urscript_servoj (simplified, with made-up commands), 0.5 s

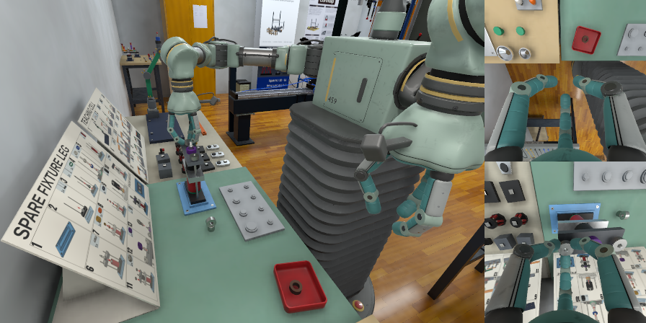R joints 89 37 -85 96 -124 110 145, 524 -174 187, 0 8 -100, 53 84 6, 19, tips 0 -17 146, 16 9 147, -15 9 146. L joints 131 73 -112 127 -111 120 -48, 339 355 290, -1 0 -100, 49 -87 0, 29, tips 0 23 146, 20 -11 146, -20 -11 146. Torso joints 360. Base. Camera 630 490 505, -35 -79 -51, -92 38 4
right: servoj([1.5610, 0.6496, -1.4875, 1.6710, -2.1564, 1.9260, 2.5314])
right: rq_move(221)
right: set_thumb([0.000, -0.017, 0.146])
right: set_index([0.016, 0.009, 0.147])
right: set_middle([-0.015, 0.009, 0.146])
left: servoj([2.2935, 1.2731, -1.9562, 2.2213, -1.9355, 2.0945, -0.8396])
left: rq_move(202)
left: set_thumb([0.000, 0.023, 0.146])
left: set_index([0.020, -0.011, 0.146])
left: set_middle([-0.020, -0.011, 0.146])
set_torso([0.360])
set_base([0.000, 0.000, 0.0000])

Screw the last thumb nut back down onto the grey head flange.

right: servoj([1.6321, 0.6540, -1.5674, 1.6733, -2.0715, 1.8599, 1.9006])
right: rq_move(210)
right: set_thumb([0.000, -0.020, 0.146])
right: set_index([0.018, 0.010, 0.147])
right: set_middle([-0.018, 0.011, 0.146])
left: rq_move(203)
left: set_thumb([0.000, 0.022, 0.146])
left: set_index([0.020, -0.012, 0.146])
set_base([0.000, 0.000, 0.0001])
